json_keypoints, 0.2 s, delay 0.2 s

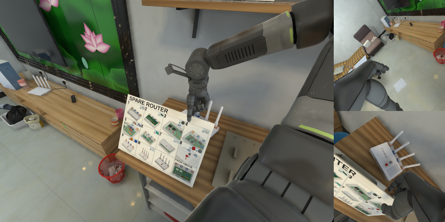R 309 -385 260, -27 38 -89, 35 -82 -45, 21, tips 15 22 124, 15 72 125, 7 43 74, -10 40 66, -21 39 60. L 295 418 425, 0 0 -100, -98 -17 0, 96, tips 15 12 123, 21 -106 124, 4 -106 125, -13 -107 122, -28 -104 102. Base. Head -39 40. Camera 66 -53 639, 58 -48 -66, -63 -77 1
{"right": {"points": [340.6, -430.0, 366.8, 301.4, -368.1, 269.6, 315.9, -401.8, 251.0], "thumb": [14.8, 21.7, 123.9], "index": [15.1, 72.2, 125.4], "middle": [6.6, 43.3, 74.0], "ring": [-10.0, 40.4, 66.1], "little": [-21.5, 38.9, 59.9]}, "left": {"points": [294.9, 418.5, 545.3, 238.2, 408.2, 425.2, 352.4, 428.4, 425.5], "thumb": [15.1, 12.0, 123.1], "index": [21.1, -105.7, 124.2], "middle": [4.0, -106.2, 125.3], "ring": [-12.5, -106.9, 121.5], "little": [-28.1, -104.4, 102.2]}, "base": [0.0, 0.0, 0.000], "head": [-0.686, 0.700]}

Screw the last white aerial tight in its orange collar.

{"right": {"points": [339.8, -429.3, 360.4, 300.6, -367.1, 263.3, 315.3, -401.2, 244.5], "thumb": [14.9, 21.6, 123.9], "index": [15.1, 72.0, 125.4], "middle": [6.6, 43.4, 73.5], "ring": [-10.1, 40.5, 66.2], "little": [-21.2, 38.9, 59.9]}, "left": {"points": [295.1, 418.4, 545.3, 238.4, 408.1, 425.1, 352.6, 428.3, 425.4]}, "base": [-0.1, -0.1, 0.000]}
